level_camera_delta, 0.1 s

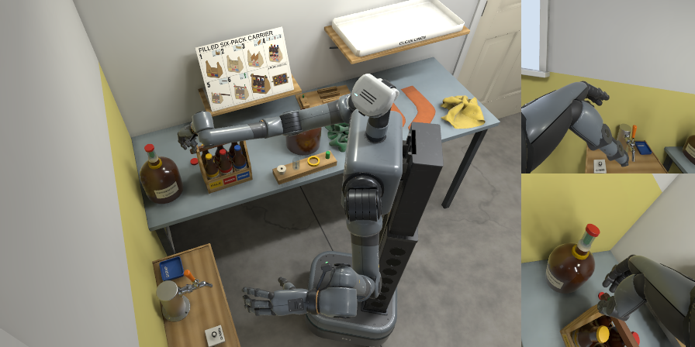R -372 1287 1211, -1 100 -1, -77 0 64, 26, tips 17 25 123, 25 68 125, 6 68 125, -13 40 66. L -53 1108 501, -59 55 59, 81 34 48, 96, tips 17 13 122, 29 -106 123, 6 -107 125, -18 -107 121. Base. Camera 1565, -4 77 63, 100 6 0

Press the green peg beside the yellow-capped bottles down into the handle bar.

R500510500500500500499t500500500i500500500m500500500r500500499 L501500500 B500500500
